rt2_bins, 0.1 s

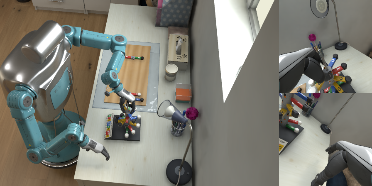R 492 -263 118, 0 0 -100, 100 0 0, 96, tips 15 -12 123, 21 106 124, 4 106 125. L 564 -9 201, 12 -41 -90, -96 -28 0, 13, tips 14 -27 124, 15 -66 125, 6 -45 63. Base. Camera 877 -816 1630, -17 54 -82, 94 34 3

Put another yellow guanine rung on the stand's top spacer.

0 128 128 128 128 128 128 0 128 128 128 128 128 128 128 128 128 128 128 128 128 128 128 224 127 136 130 126 120 130 128 128 128 128 128 128
